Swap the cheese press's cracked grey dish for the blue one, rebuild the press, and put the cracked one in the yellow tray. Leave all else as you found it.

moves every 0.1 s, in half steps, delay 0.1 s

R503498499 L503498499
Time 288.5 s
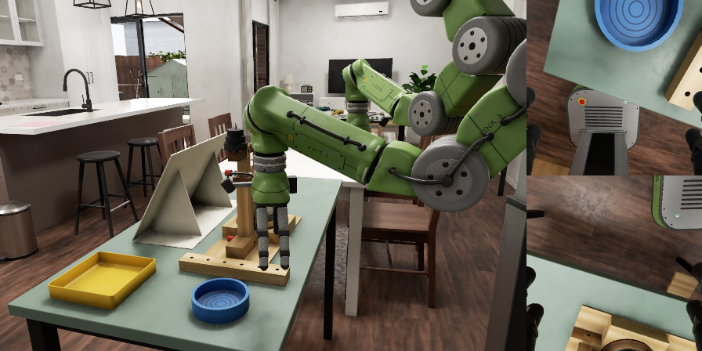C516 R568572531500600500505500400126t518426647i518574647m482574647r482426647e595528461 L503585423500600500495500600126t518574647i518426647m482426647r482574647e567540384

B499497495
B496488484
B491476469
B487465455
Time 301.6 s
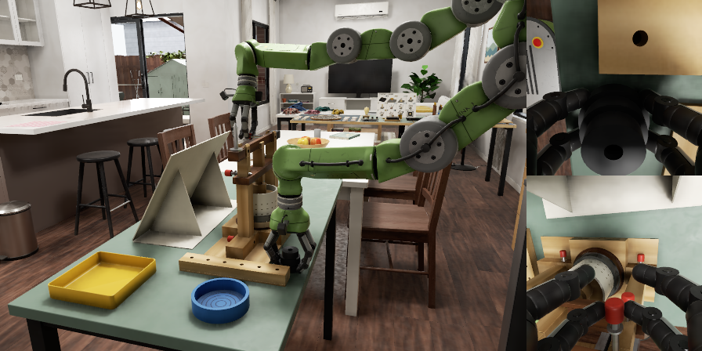C516 R485553556491597476534526591030t518477647i518523646m482514648r482486648e561488539 L516619468501600499405501532040t519528646i518472646m482472646r482528646e579537427

L500428506502500501500t500501500i500499500m500499500r500501500
L502412516t500505500i500496500m500496500r500505500
L503408537t500510500i500490500m500490500r500510500
R505498498 L500408556499500497500t499509500
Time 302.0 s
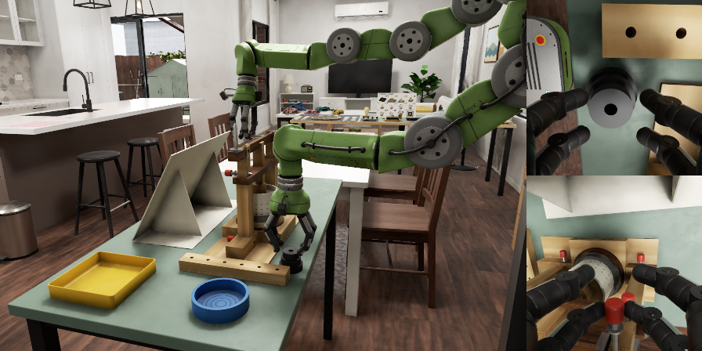C516 R485552556491597476534526590030t518477647i518523646m482514648r482486648e561488539 L515603471500600501405500532046t519531646i518469646m482469646r482531646e580534428

L498406566500500496500
L499406568r500503500
L502406567500500496500r500502501
L502406567t500501501
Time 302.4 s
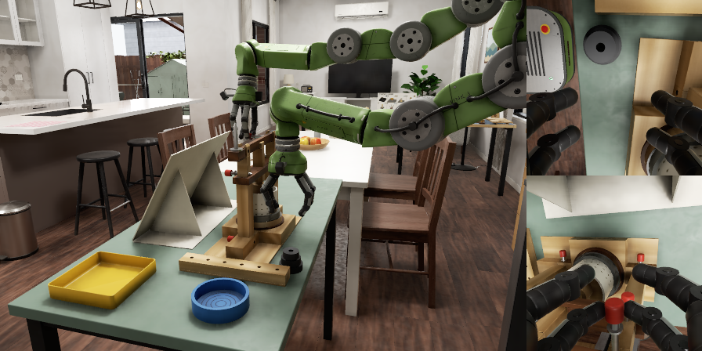C516 R485553556491597476534526590030t518477647i518523646m482514648r482486648e561488539 L515585483501600500405501532060t518538646i518462646m482462646r482538646e575528435

L502404567501500496500
L503406565
L501406565501500496500
L498408568
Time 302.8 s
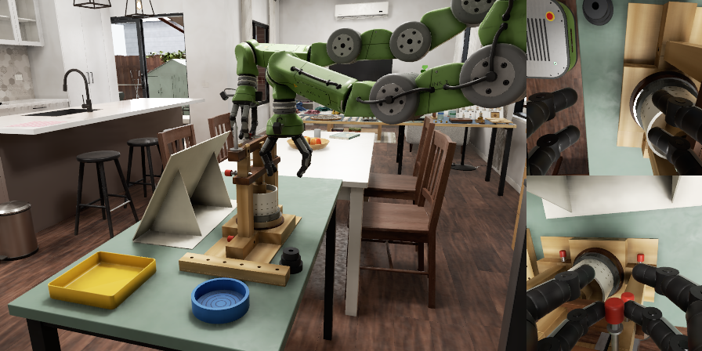C516 R485553556491597476534526591030t518477647i518523646m482514648r482486648e561488539 L515562500504600501405503532062t518539647i518461646m482461646r482539647e567513448

L489414573
L481422578500502500500
L466436583501504503500
L455452583502504507500
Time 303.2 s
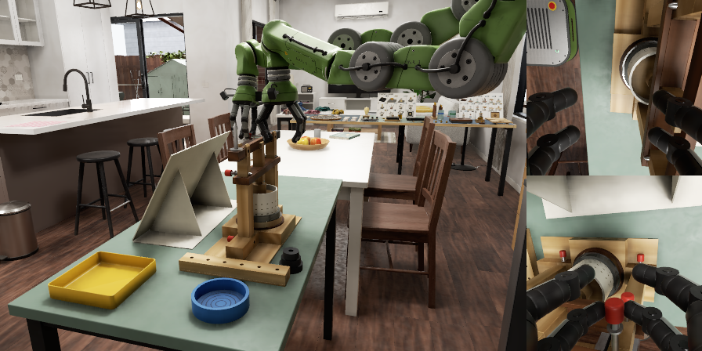C516 R485553556491597476534526590030t518477647i518523646m482514648r482486648e561488539 L511544518505600500406504533062t518539647i518461646m482461646r482539647e558496463

L453472572502504507500
L458486553502504507500
L475494525
hold
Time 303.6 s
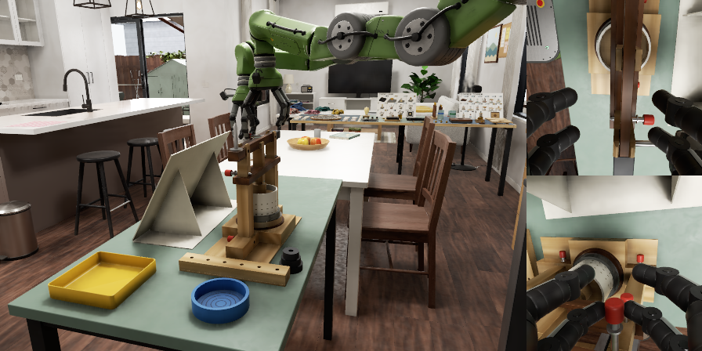C516 R485553556491597476534526590030t518477647i518523646m482514648r482486648e561488539 L502539532501600499406502535062t518539647i518461646m482461646r482539647e551484474

L502500494
hold
L502502494t500497500i500503501m500503501r500497500
R506498496 L501520496t500491500i500508501m500508501r500492500
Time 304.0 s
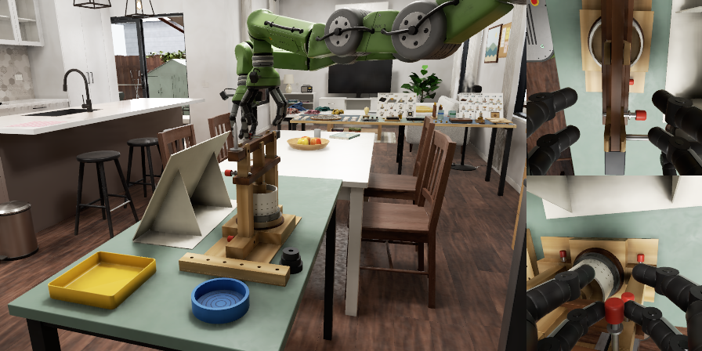C516 R485552556491597476534526591030t518477647i518523646m482514648r482486648e561488539 L501539532500600500406500535061t518539647i518461646m482461646r482539647e551485473

R505496493 L500536496t500488500i500512500m500512500r500488500
R505496493 L500542494t500487500i500512500m500512500r500488500
L500540494t500498500i500505500m500504500r500495500
L502536494t500491497i500512497m500512497r500488497
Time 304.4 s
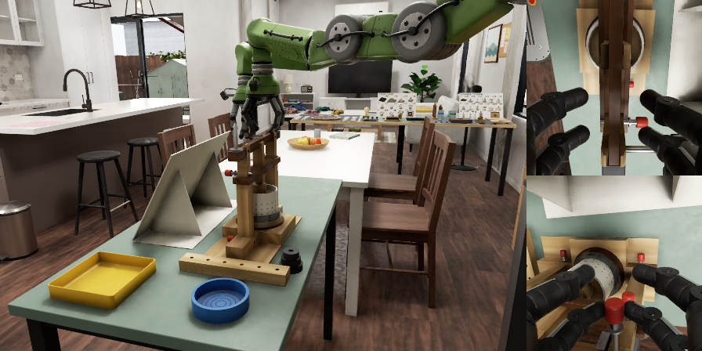C516 R485553555491597476534526590030t518477647i518523646m482514648r482486648e562489539 L501547532501600500406501535036t518525647i518473647m482474647r482527647e551489473

L504528495t500496500i500503500m500503500r500497500
L504516495t500496499i500505499m500505499r500495499
L504504495t500488496i500518494m500518494r500482494
Lt500497499i500504499m500504499r500496499
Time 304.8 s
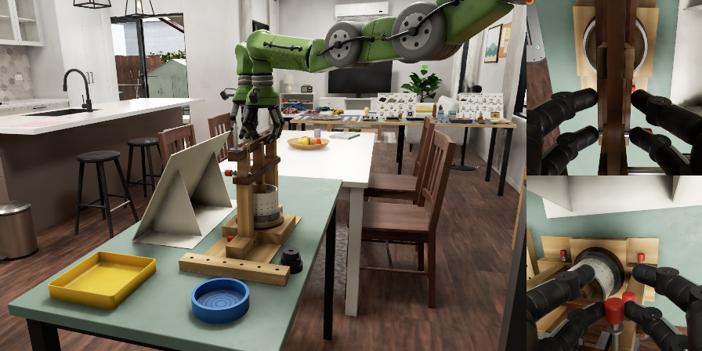C516 R485552555491597476534526591030t518477647i518523646m482514648r482486648e562489539 L501552533500600500406500535024t518520646i518480646m482480646r482520646e551491473

Lt500504502i500495502m500495502r500504502
Li500490504m500490504r500509504
Li500494502m500494502r500505502
L503496493t500501500i500498500
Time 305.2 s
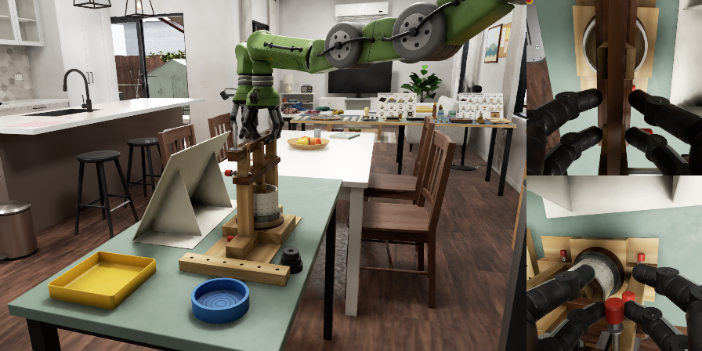C516 R485552555491597476534526590030t518477647i518523646m482514648r482486648e562489539 L501552532500600500406500535025t518521647i518479647m482479647r482521647e551491473

Lm500500499
Lm500501500
hold
L504498495
hold
Lt500496500i500504500m500505500r500494500
hold
